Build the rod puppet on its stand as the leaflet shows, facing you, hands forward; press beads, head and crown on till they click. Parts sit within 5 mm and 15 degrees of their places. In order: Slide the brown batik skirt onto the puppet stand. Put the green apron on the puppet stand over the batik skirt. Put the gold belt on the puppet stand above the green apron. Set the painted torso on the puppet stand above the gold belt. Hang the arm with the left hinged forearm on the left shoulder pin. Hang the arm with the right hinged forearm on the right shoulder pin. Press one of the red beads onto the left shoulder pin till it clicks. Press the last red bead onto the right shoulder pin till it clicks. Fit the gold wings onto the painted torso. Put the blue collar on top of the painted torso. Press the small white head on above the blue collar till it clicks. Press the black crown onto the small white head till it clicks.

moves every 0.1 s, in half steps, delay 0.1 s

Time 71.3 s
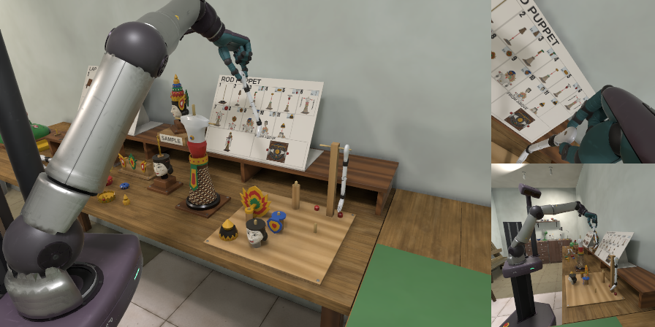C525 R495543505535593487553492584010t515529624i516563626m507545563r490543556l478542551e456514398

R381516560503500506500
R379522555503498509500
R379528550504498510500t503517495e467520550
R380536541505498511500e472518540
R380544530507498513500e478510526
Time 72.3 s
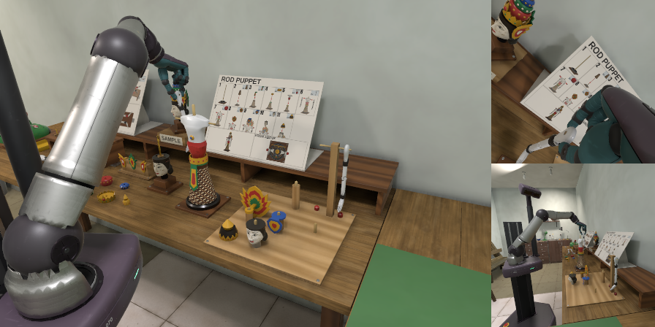C525 R441563519516599496551495586010t516529624i516562626m507545563r490543556l478542551e444516410

R467564441508498523500
R496550440508498520500e529478440
R519530450505498517500
R527514461504498513500
R522504477
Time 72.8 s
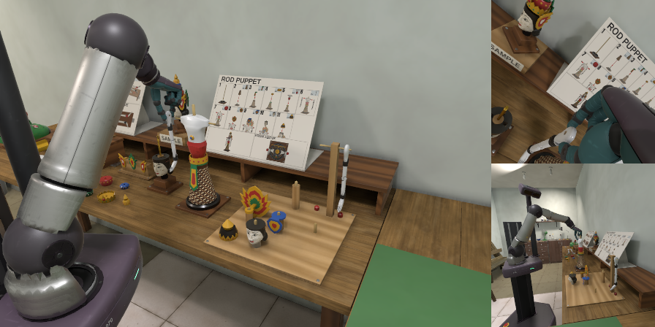C525 R438574509503600501551497586010t516529624i516562626m507545563r490543556l478542551e449511399

hold
hold
R499498499
hold
hold
R504500496501498499500
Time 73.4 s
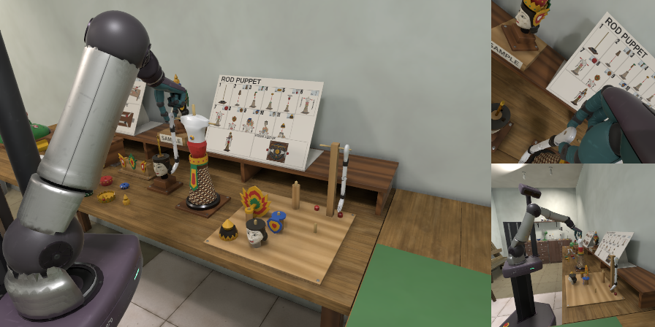C525 R440574507501600502550498586010t516529624i516562626m507545563r490543556l478542551e450510395

R509500495501496499500
R511500495
R510498493501498499500
R509498492
R507498493
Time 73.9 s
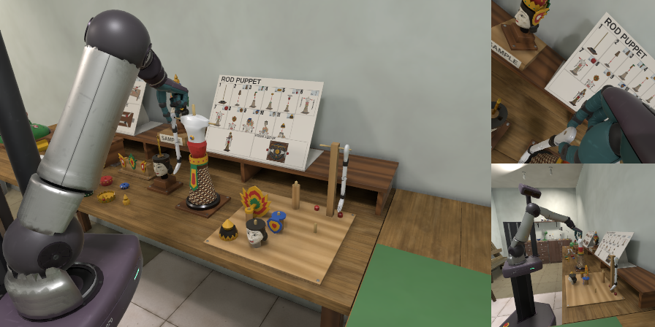C525 R442574506502600502549497587010t516529624i516562626m507545563r490543556l478542551e451510394

hold
hold
R500498497
hold
hold
Rt501518494
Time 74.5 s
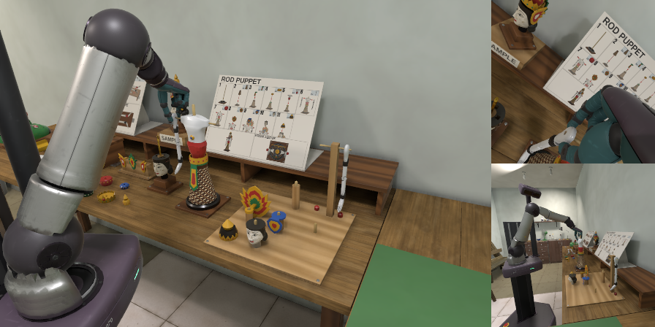C525 R443574506502600503549497587010t516529624i516562626m507545563r490543556l478542551e451509393

hold
R500500497
hold
hold
hold
R507498493
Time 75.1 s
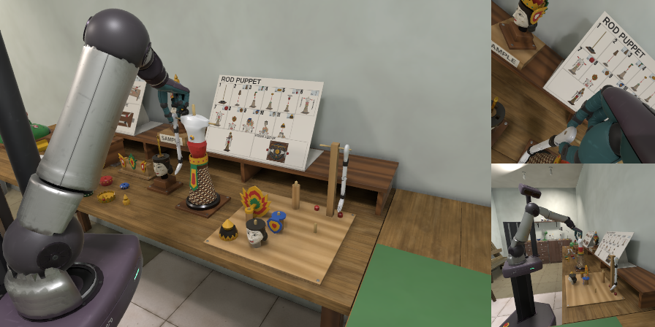C525 R443574505502600503549497587010t516529624i516563626m507545563r490543556l478542551e451509393

R516498488
R523498484
R520498484
R515498489
hold
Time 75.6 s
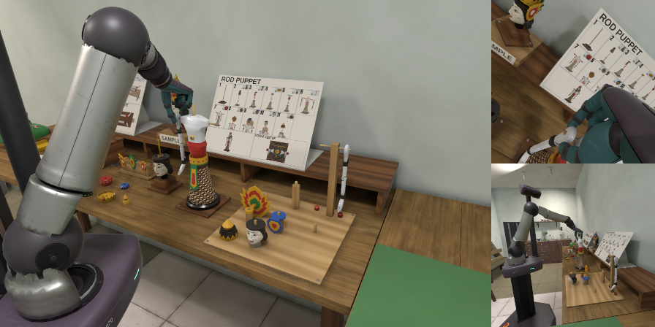C525 R447574503502600503549497587010t516529624i516563626m507545563r490543556l478542551e452509390

hold
hold
Rt501513497i502486496
Rt500504499i500495499
Rt500499500i500501500
Rt500497500i500503500
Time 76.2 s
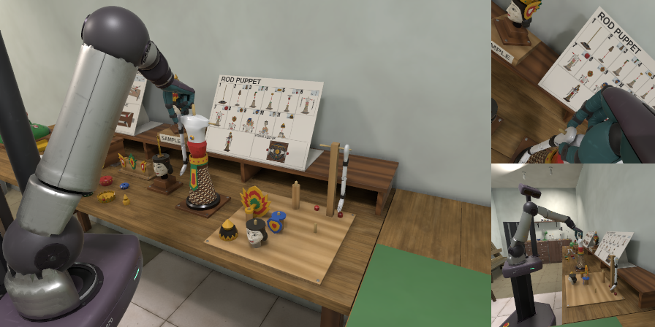C525 R447574503502600503549497587012t515528624i515564626m507545563r490543556l478542551e452508390

Rt500496500i500505500
Rt500494500i500507499m500500502r500498504l501498503
Rt500497500i500505499m500499507r500499503l500499503
Rt500499500i500502500m500499509r500498507l501498506
R497496497t500498500i500502500m500499507r500499504l500499504
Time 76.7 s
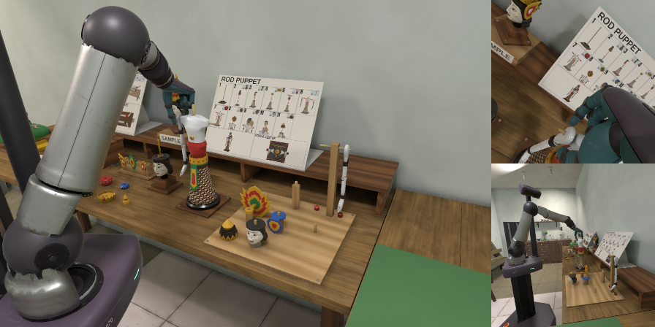C525 R447574503502600503549497587020t515523624i515571625m507544568r490542559l478541554e452508390

R499478496m500500504r500500504l500500503
R502456496r500500502l500500502
R516430491500500497500r500500502e500494486
R533416483499500496500m500500501r500500502e502494479
R559414472497500494500r500500502l501500501e507492472
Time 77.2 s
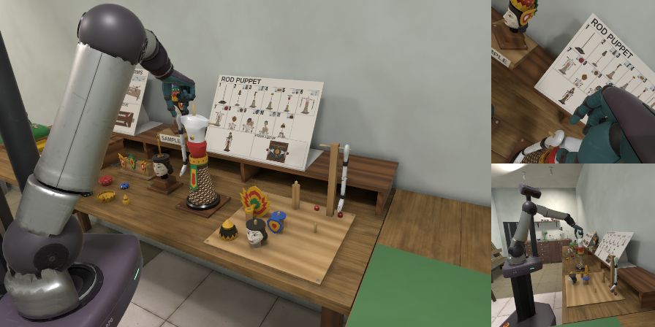C525 R449566502503600503549496587022t515521624i515573625m507543574r490541564l478540558e451508388

R583420463497500494500r500499501e510494466
R602434457496500493500e515496464
R613448454496500493500e521500464
R619464452496500493500e525504468
R622474452496500493500e528508471
